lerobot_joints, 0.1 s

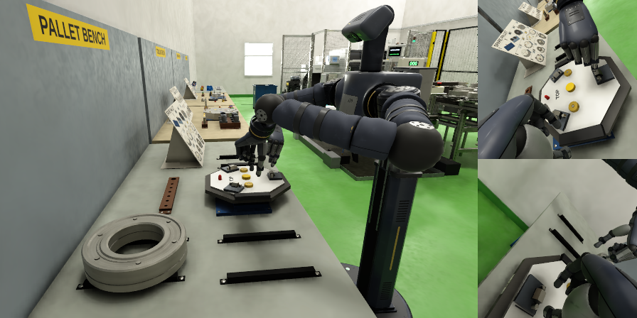R joints 73 28 -78 122 67 -63 0, 399 53 125, 21 2 -98, 1 100 2, 17, tips 15 24 124, 15 69 125, 6 43 74, -10 40 66, -21 39 60. L joints 76 66 -70 109 106 -66 -31, 483 225 162, 0 0 -100, -33 94 0, 17, tips 15 -24 124, 16 -69 126, 6 -43 74, -10 -40 66, -21 -39 60. Torso joints 690. Base. Camera 583 1007 463, -6 -94 -32, -100 7 0
{"right_j1.pos": 73.3, "right_j2.pos": 27.6, "right_j3.pos": -77.6, "right_j4.pos": 121.8, "right_j5.pos": 67.3, "right_j6.pos": -63.3, "right_j7.pos": 0.1, "right_grip.pos": 18, "right_thumb_x.pos": 15.1, "right_thumb_y.pos": 24.1, "right_thumb_z.pos": 124.5, "right_index_x.pos": 15.2, "right_index_y.pos": 69.4, "right_index_z.pos": 125.2, "right_middle_x.pos": 6.5, "right_middle_y.pos": 43.4, "right_middle_z.pos": 73.9, "right_ring_x.pos": -9.7, "right_ring_y.pos": 39.9, "right_ring_z.pos": 66.1, "right_little_x.pos": -21.5, "right_little_y.pos": 38.9, "right_little_z.pos": 60.0, "left_j1.pos": 76.5, "left_j2.pos": 65.8, "left_j3.pos": -70.3, "left_j4.pos": 108.7, "left_j5.pos": 105.7, "left_j6.pos": -66.3, "left_j7.pos": -31.4, "left_grip.pos": 18, "left_thumb_x.pos": 15.2, "left_thumb_y.pos": -24.1, "left_thumb_z.pos": 123.8, "left_index_x.pos": 15.6, "left_index_y.pos": -69.3, "left_index_z.pos": 125.8, "left_middle_x.pos": 6.1, "left_middle_y.pos": -43.4, "left_middle_z.pos": 74.2, "left_ring_x.pos": -9.6, "left_ring_y.pos": -40.2, "left_ring_z.pos": 66.1, "left_little_x.pos": -21.4, "left_little_y.pos": -38.8, "left_little_z.pos": 59.6, "t1.pos": 690.2, "forward.pos": 0.0, "left.pos": 0.0, "turn_left.pos": 0.0}

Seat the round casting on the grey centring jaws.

{"right_j1.pos": 73.2, "right_j2.pos": 27.7, "right_j3.pos": -77.6, "right_j4.pos": 121.8, "right_j5.pos": 67.2, "right_j6.pos": -63.3, "right_j7.pos": 0.1, "right_grip.pos": 18, "right_thumb_x.pos": 15.5, "right_thumb_y.pos": 24.7, "right_thumb_z.pos": 124.2, "right_index_x.pos": 15.1, "right_index_y.pos": 69.1, "right_index_z.pos": 125.1, "right_middle_x.pos": 6.4, "right_middle_y.pos": 43.5, "right_middle_z.pos": 74.1, "right_ring_x.pos": -9.7, "right_ring_y.pos": 39.8, "right_ring_z.pos": 66.2, "right_little_x.pos": -21.4, "right_little_y.pos": 38.4, "right_little_z.pos": 59.2, "left_j1.pos": 77.3, "left_j2.pos": 55.7, "left_j3.pos": -72.5, "left_j4.pos": 101.8, "left_j5.pos": 106.6, "left_j6.pos": -68.2, "left_j7.pos": -38.2, "left_grip.pos": 19, "left_thumb_x.pos": 15.4, "left_thumb_y.pos": -24.2, "left_thumb_z.pos": 123.9, "left_index_x.pos": 15.5, "left_index_y.pos": -69.5, "left_index_z.pos": 125.8, "left_middle_x.pos": 6.0, "left_middle_y.pos": -43.4, "left_middle_z.pos": 74.0, "left_ring_x.pos": -9.7, "left_ring_y.pos": -40.0, "left_ring_z.pos": 65.4, "left_little_x.pos": -21.4, "left_little_y.pos": -39.7, "left_little_z.pos": 59.3, "t1.pos": 690.9, "forward.pos": 0.0, "left.pos": 0.0, "turn_left.pos": 0.0}
